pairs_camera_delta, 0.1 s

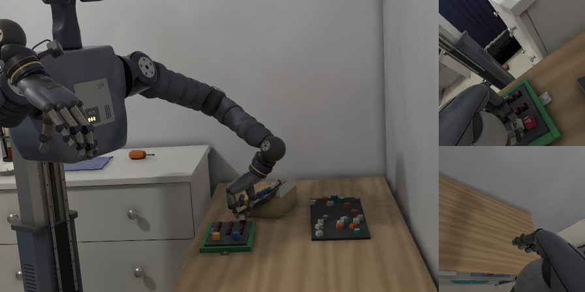R -268 4 1205, 7 98 21, 85 5 -53, 96, tips 15 -12 123, 21 106 124, 4 106 125, -13 107 122, -28 104 102. L 66 200 2025, 7 98 21, 99 -5 -11, 5, tips 15 -32 124, 16 -59 126, 7 -44 70, -10 -41 62, -22 -39 56. Base. Camera 675, -7 -98 -21

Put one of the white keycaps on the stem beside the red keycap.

R: position x=+0 y=+0 z=+0 | L: position x=+1 y=+0 z=+0 rotation rx=+0.1 ry=-0.1 rz=+0.0 grip=-5 thumb thumb_x=+0 thumb_y=-5 thumb_z=-1 index index_x=+1 index_y=+4 index_z=-2 middle middle_x=+0 middle_y=+0 middle_z=+0 ring ring_x=+0 ring_y=+0 ring_z=+0 little little_x=+0 little_y=+0 little_z=+0 | base forward=+0 left=+0 turn_left=+0.0
